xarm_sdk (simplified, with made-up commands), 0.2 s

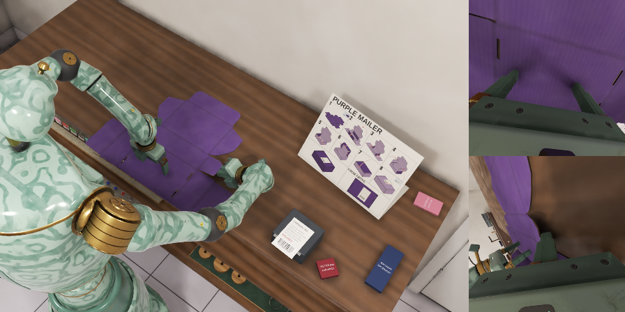R 519 -168 16, 4 76 -64, 3 -64 -76, 0. L 411 43 15, 5 0 -100, 2 -100 0, 108. Base. Camera -211 -731 1493, 46 32 -83, 59 -80 2
right.set_servo_cartesian([519.2, -168.3, 16.1, -130.1, -2.8, -0.3])
right.set_gripper_position(0)
left.set_servo_cartesian([411.0, 42.5, 15.3, 180.0, -3.0, 1.4])
left.set_gripper_position(836)
base.move(0.0, 0.0, 0.0)

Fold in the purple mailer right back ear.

right.set_servo_cartesian([520.2, -167.9, 15.4, -130.1, -2.7, -0.3])
right.set_gripper_position(2)
left.set_servo_cartesian([410.5, 43.0, 6.0, 180.0, -2.9, 1.3])
left.set_gripper_position(837)
